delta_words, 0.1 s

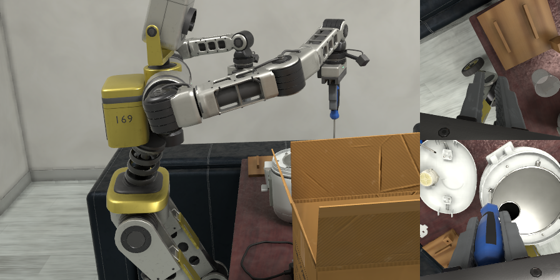R 320 496 1654, 1 100 2, -40 3 -92, 24. L 83 574 2013, -1 100 0, 72 0 -70, 15. Base. Camera 817, -2 33 94, 100 7 0

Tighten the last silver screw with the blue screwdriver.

R down 7 away 1 tipnear 1 cw 28 close 24 L right 1 tipaway 0
